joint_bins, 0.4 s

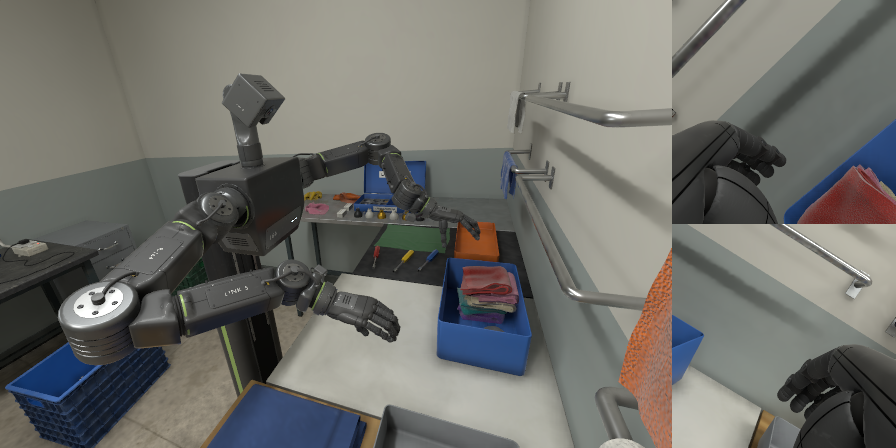R joints 41 81 -60 138 11 -49 89, 473 -240 1012, 41 21 -89, 91 -4 41, 57, tips 12 4 105, 17 74 106, 3 74 105, -11 74 102, -23 75 91. L joints 104 44 -118 111 28 -58 96, 608 158 1034, 37 0 -93, -93 -1 -37, 80, tips 13 7 104, 18 -85 105, 3 -86 105, -11 -86 102, -23 -85 87. Torso joints 757. Base. Camera 618 -715 1447, -38 84 -38, 92 38 -9

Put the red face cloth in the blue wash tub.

128 128 128 128 128 128 128 180 128 128 128 128 128 128 128 128 128 128 128 128 128 128 128 136 142 125 176 128 97 140 252 128 128 128 128 128 128 128 128 128 128 128 128 128 128 128 128 128 128 128
